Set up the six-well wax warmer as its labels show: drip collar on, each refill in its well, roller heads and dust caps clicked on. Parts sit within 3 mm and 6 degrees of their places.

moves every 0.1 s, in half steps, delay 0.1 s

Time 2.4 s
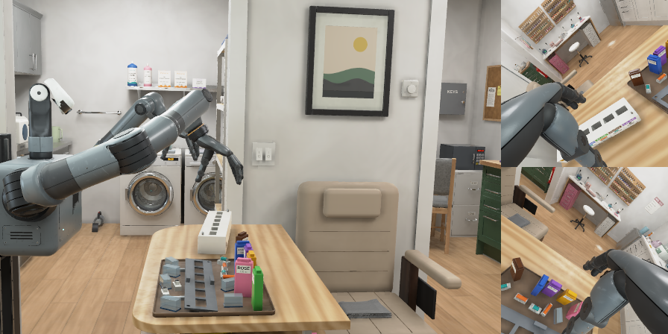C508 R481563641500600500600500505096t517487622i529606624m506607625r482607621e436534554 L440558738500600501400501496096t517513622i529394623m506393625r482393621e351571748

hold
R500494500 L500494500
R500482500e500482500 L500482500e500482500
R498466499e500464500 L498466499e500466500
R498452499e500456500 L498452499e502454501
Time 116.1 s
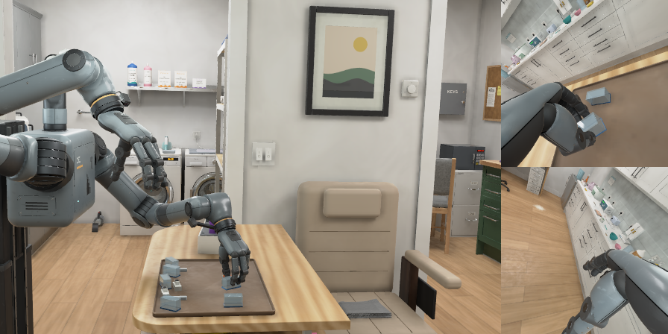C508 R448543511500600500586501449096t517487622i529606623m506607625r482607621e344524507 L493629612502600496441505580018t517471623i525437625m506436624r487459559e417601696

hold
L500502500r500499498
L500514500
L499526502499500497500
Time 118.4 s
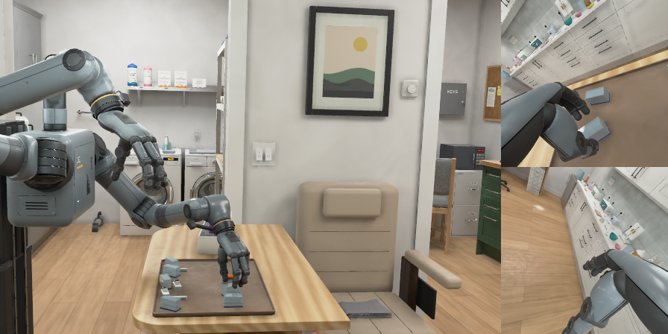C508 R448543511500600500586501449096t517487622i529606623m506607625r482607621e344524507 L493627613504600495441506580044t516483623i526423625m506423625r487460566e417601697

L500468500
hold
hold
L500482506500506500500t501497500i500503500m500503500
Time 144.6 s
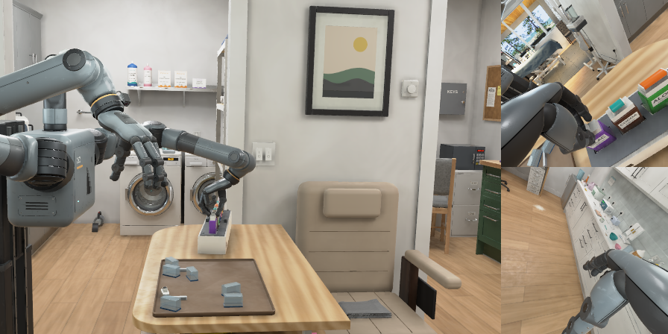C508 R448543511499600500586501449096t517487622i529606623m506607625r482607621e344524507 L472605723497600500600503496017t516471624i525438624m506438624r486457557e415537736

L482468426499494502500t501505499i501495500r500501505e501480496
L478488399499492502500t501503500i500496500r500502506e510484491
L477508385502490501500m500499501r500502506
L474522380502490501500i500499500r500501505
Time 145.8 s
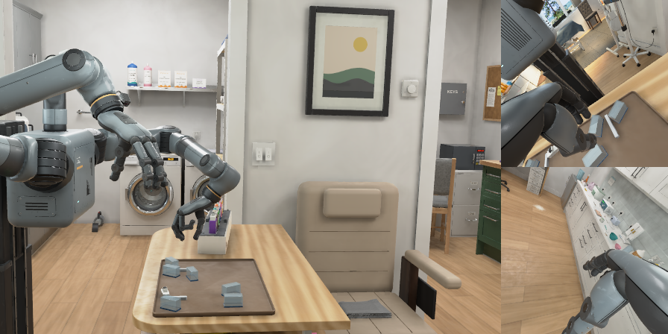C508 R448543511500600500586501449096t517487622i529606623m506607625r482607621e344525507 L456613651496600500599504516026t516475624i525432625m506432625r487460567e433542719

L474530380498490499500e542520437
L474530380498490499500e540526427
L474532380500490500500e535528428
L475534389498490499500e530528426
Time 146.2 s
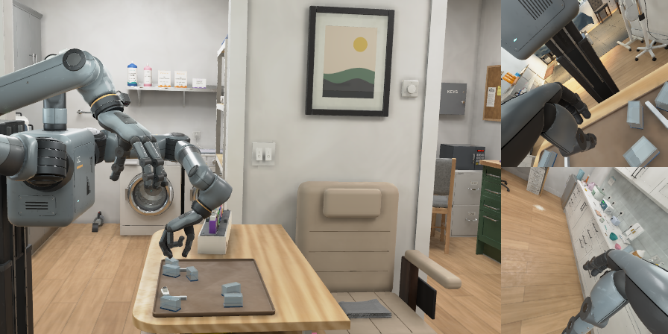C508 R448543511500600500586501449096t517487622i529606623m506607625r482607621e344524507 L450619625495600500597505523026t516475624i525432625m506432625r487460567e442547704

L480536404498492499500
L486534432498494499500
L491530458498496499500
L497520481
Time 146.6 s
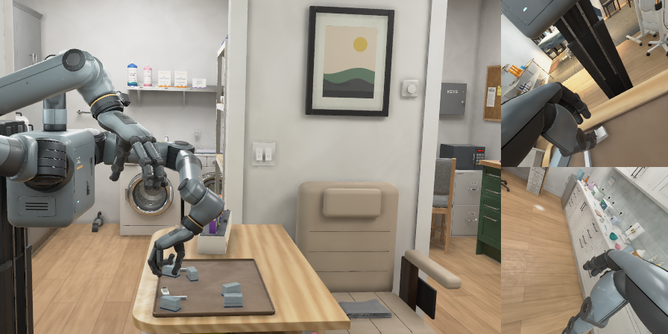C508 R448543510500600500586501449096t517487622i529606623m506607625r482607621e344525507 L446626609495600499596505527026t516475624i525432625m506432625r487460567e446553692

hold
hold
hold
L498516499t500497500i500502500m500503500
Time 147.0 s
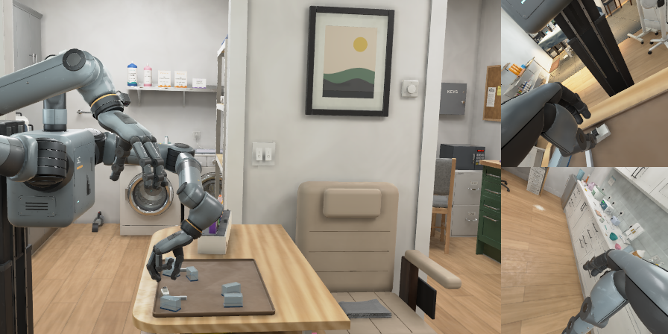C508 R448543511500600500586501449096t517487622i529606623m506607625r482607621e344525507 L446627608495600499596505528026t516475624i525432625m506432625r487460567e446554691

L497530501499502497500t501492499i500503500m500504499r500500499
L497536503t500498500i500501500m500502500r500501500
L499532504
L500520500r500500501
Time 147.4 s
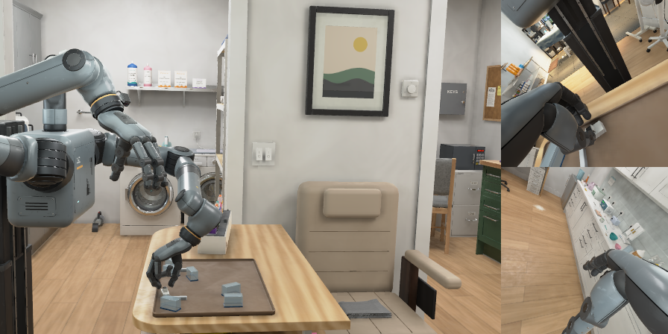C508 R448543511500600500586501449096t517487622i529606623m506607625r482607621e344525507 L445634608496600498596504527020t517471623i525434625m506434625r487460566e445557691

Le502494494
L500500500
hold
Lt500497500i500502500m500503500
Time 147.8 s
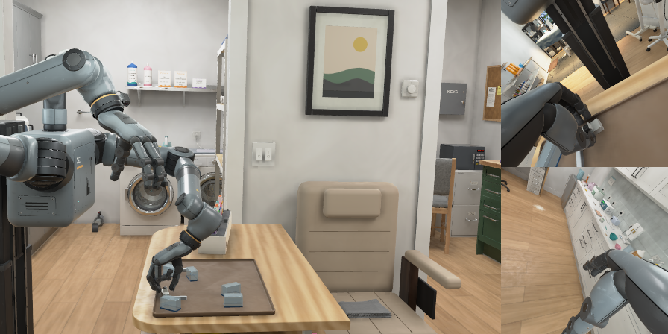C508 R448543511500600500586501449096t517487622i529606623m506607625r482607621e344525507 L445635608496600498596504527022t517472624i525434625m506434625r487460567e445557690

Lt500495500i500504500m500505500
L500502500t500495500i500505500m500506500
L500500500t500495500i500505500m500506500
Lt500495500i500505500m500506500
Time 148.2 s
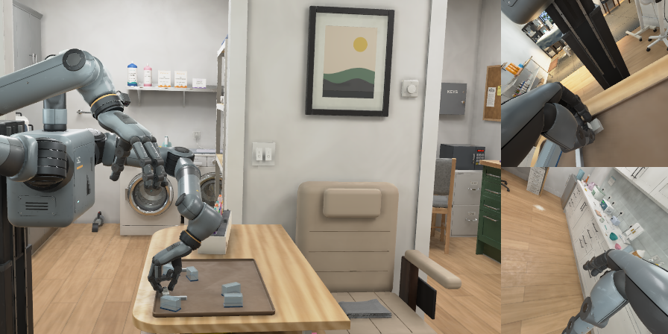C508 R448543511500600500586501449096t517487622i529606623m506607625r482607621e344525507 L445635608496600498596504527011t517467624i525438625m506440625r487460567e445557690

Lt500495500i500505500m500506500
Lt500500499i500505500m500501500
Lt501490496i500504498m500505497r500500499
L500498500t502480493i499508497m500509495r500500497
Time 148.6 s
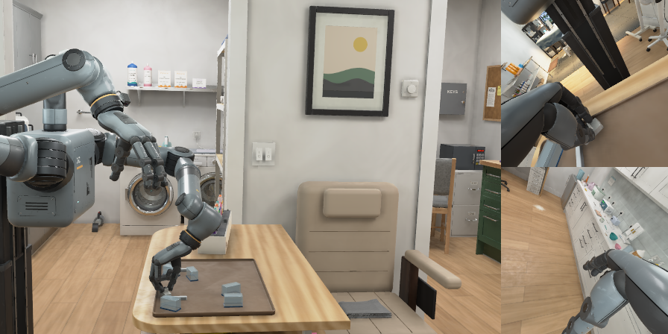C508 R448543511500600500586501449096t517487622i529606623m506607625r482607621e344525507 L445635608496600498596504527008t517467624i524442625m506443625r487460567e445557690

L501482503t503476491i499509496m500511494
L505466504t501483494i500506497m500509495r500500497
L519468518502500501500m500510495r500500497
L531478530501500503500r500500497
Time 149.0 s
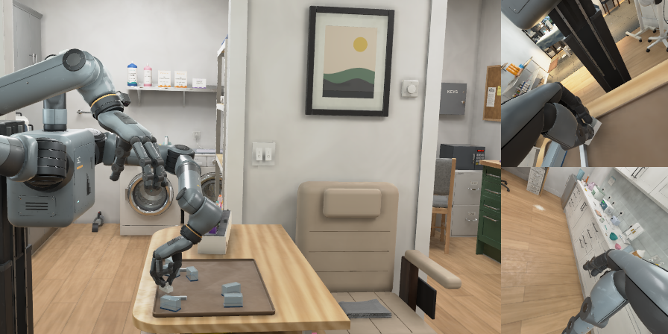C508 R448543511500600500586501449096t517487622i529606623m506607625r482607621e344525507 L447629610496600499596504527003t518462623i524443623m506442625r487460563e445554692

L528502526r500500497
L517522516
L507518505500502500500m500511495r500500497
hold
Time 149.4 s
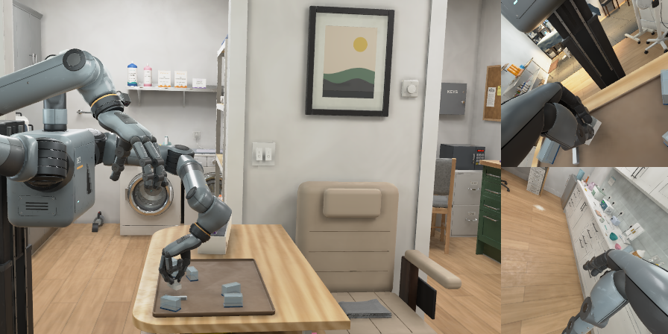C508 R448543511499600500586501449096t517487622i529606623m506607625r482607621e344525507 L452632614495600499596505526003t518462623i524443623m506442625r487460560e445556693

L498500499
Lt500483494i499507498m500512494r500499498
Lt500483493
L500504500t500482493r500499499
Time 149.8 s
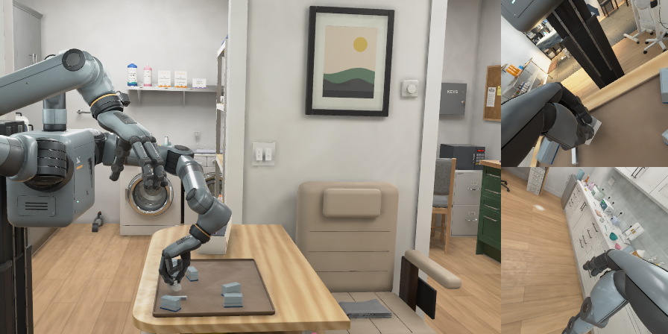C508 R448543511500600500586501449096t517487622i529606623m506607625r482607621e344525507 L451632614495600499597505526003t518462623i524443624m506442625r487459557e445556693

L500508500m500513494r500498499
L500510500i499508497
L500510500m500513493
L500510500t500481492
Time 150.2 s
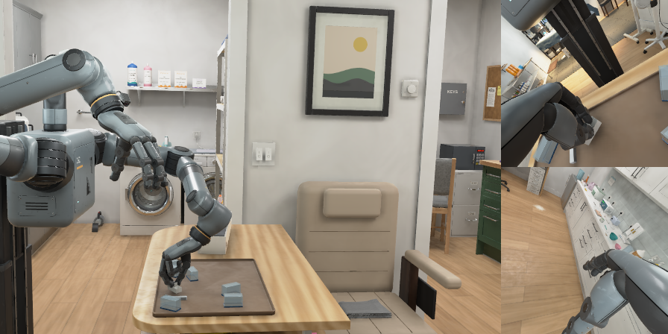C508 R448543511500600500586501449096t517487622i529606623m506607625r482607621e344525507 L452634614495600499597505526003t518462623i524443624m506443625r486457556e445557693

L500508500
L500508500
L500510500t500480492m500514493
Li499509497
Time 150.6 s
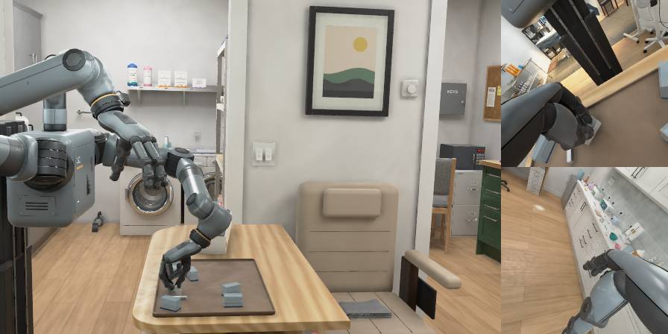C508 R448543511500600500586501449096t517487622i529606623m506607625r482607621e344525507 L452635614495600499597505526002t518462623i524443624m506443625r486457556e445558692

L500500500t500479491
Lm500514493
L500500500
hold
